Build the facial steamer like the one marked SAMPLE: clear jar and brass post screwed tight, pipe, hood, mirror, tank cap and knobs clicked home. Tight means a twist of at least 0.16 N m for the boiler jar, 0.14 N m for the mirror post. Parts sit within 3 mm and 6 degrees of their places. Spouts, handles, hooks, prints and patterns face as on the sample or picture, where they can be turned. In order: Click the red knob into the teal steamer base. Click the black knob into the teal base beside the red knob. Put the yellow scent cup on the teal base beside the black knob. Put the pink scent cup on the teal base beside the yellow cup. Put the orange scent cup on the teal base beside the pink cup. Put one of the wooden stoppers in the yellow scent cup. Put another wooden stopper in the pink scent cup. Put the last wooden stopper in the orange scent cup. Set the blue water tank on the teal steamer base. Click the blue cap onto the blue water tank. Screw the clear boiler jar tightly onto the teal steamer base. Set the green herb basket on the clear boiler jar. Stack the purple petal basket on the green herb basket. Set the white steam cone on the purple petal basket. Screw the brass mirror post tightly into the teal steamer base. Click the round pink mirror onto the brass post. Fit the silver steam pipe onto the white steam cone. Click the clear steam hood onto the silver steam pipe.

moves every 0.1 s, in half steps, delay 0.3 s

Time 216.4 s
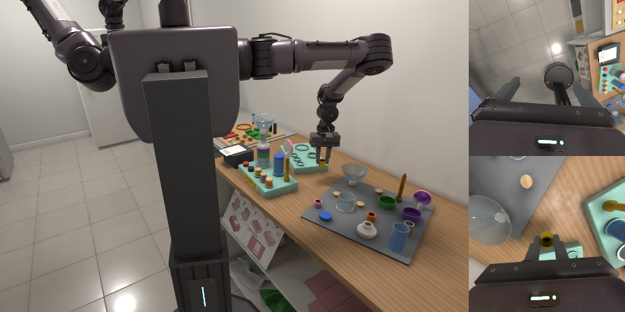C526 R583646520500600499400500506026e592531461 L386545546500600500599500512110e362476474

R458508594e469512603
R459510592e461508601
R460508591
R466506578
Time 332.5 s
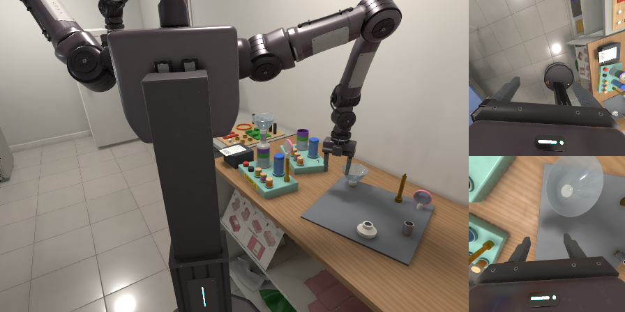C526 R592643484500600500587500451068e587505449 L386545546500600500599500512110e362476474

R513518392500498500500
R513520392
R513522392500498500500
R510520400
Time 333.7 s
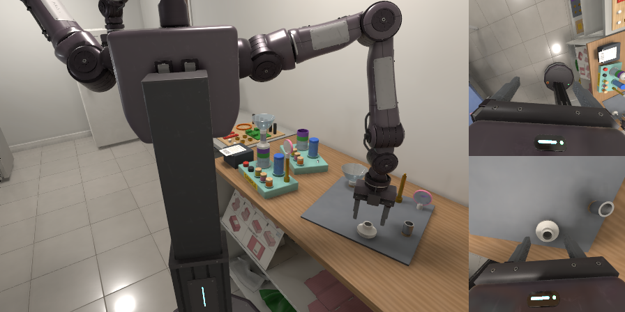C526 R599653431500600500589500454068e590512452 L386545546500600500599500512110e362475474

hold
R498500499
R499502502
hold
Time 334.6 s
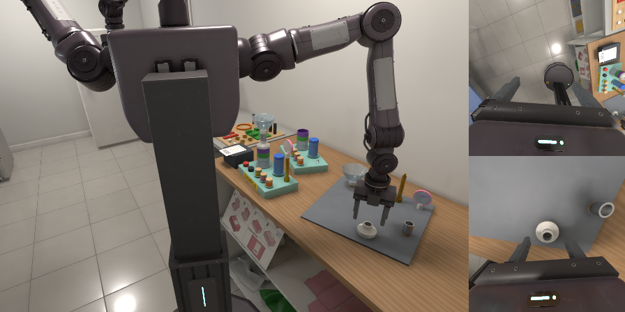C526 R599654432500600500589500454068e590512453 L386545546500600500599500512110e362475474

R499518497
R498510499
hold
hold
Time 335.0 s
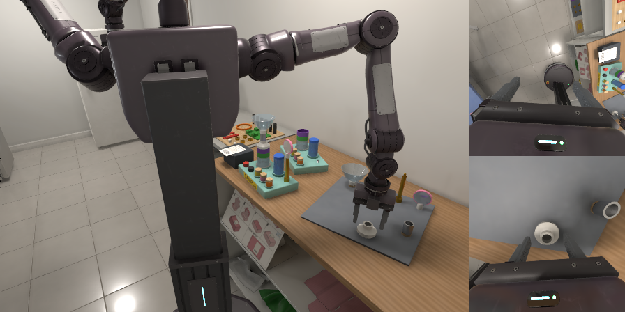C526 R599658431499600500589501454052e591519458 L386545546500600500599500512110e363476474

hold
R499500497
hold
hold
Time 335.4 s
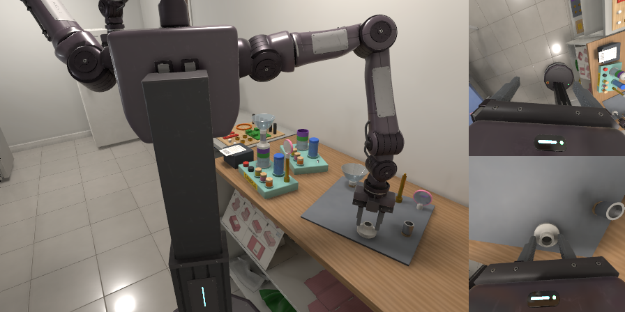C526 R599659431499600500589500454044e591520458 L386545546500600500599500512110e362476474

hold
hold
hold
hold
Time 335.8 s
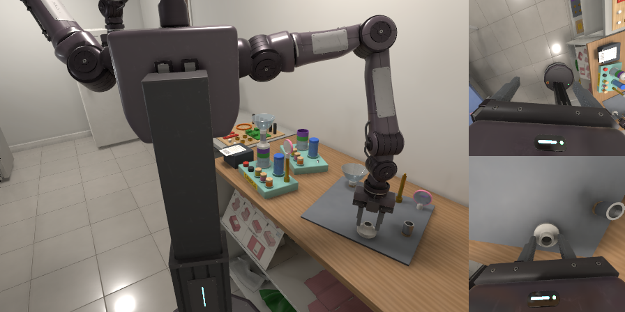C526 R599660431499600500589500454044e591520458 L386545546500600500599500512110e363476474

R498498499501500498460
R498498499501500498460
R499498497500500500460
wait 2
R497500498500500500467
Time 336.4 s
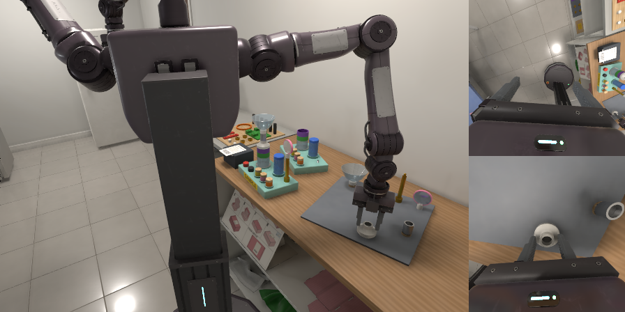C526 R599659431500600500589500454044e591520458 L386545546500600500599500512110e363476474

hold
hold
R499492497
R499480497e497480501
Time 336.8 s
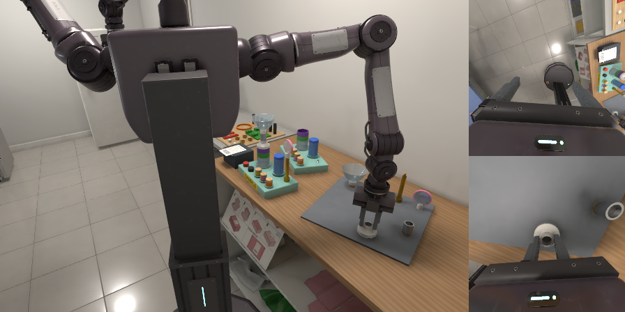C526 R599659431500600500589500454028e591520458 L386545546500600500599500512110e363476474

R496466514e493460496
R491458544e487442490
R488460573
R486466590
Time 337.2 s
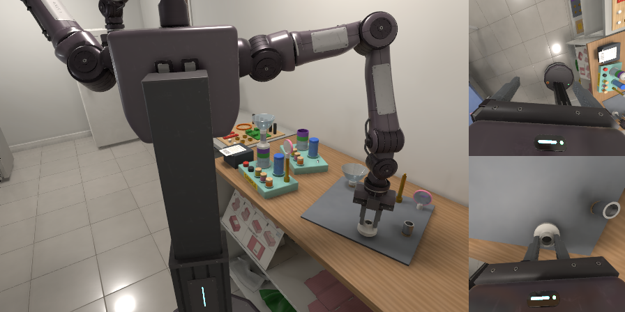C526 R599655432500600500589500454028e590515457 L386545546500600500599500512110e362476474

R486470599
R486472599
R486472599
R486470599
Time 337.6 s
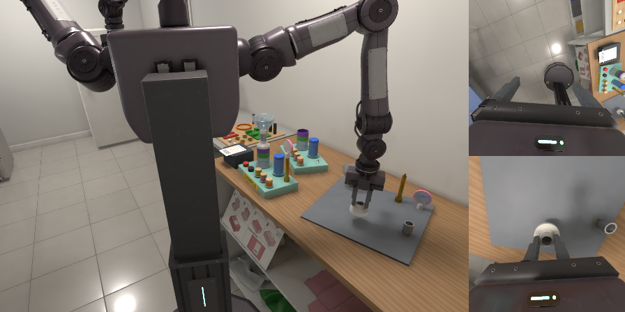C526 R596648451500600500589500454028e587503455 L386545546500600500599500512110e363476474

R486470599
R486470599
R484470601
R484472601
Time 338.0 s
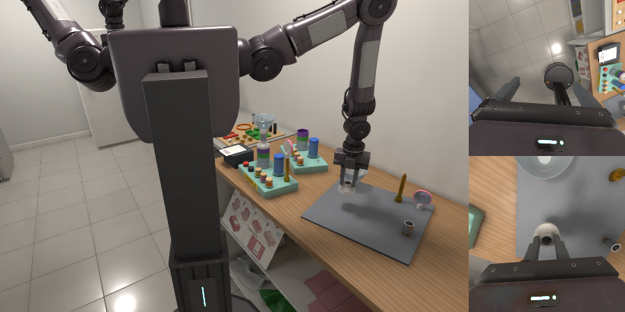C526 R594642474500600500589500454028e585499454 L386545546500600500599500512110e363476474

R486474599
R486474599
R484474601
R484474601
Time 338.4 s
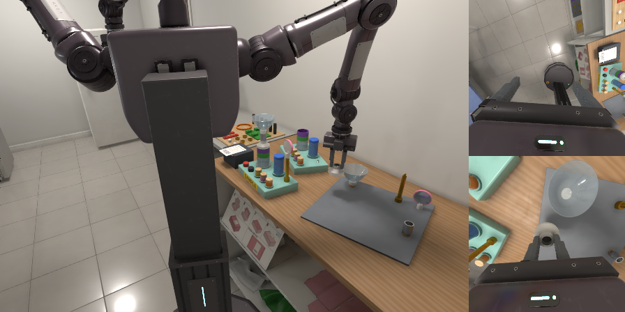C526 R591636496500600500589500454028e587502456 L386545546500600500599500512110e362476474

R484474601
R484474601
R484474601
R484476601
